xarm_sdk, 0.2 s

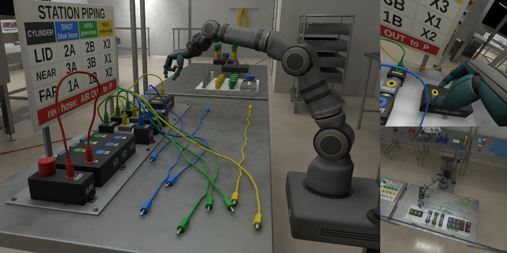R 605 -143 154, 25 27 -93, 91 -38 14, 11, tips 13 22 105, 13 56 106, 5 36 62. Base. Camera 293 1011 357, 19 -93 -31, -98 -20 0
arm.set_servo_cartesian([605.5, -143.0, 154.2, 171.7, -20.3, 70.0])
arm.set_gripper_position(119)
arm.move_thumb(12.7, 22.3, 104.9)
arm.move_index(12.9, 56.4, 105.6)
arm.move_middle(5.4, 36.1, 61.9)
base.move(0.0, 0.0, 0.0)

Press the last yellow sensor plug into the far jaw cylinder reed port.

arm.set_servo_cartesian([561.0, -173.5, 145.3, 172.5, -8.8, 72.8])
arm.set_gripper_position(116)
arm.move_thumb(12.6, 22.5, 104.9)
arm.move_index(12.8, 56.8, 104.9)
arm.move_middle(5.3, 36.5, 61.6)
base.move(0.0, 0.2, 0.0)
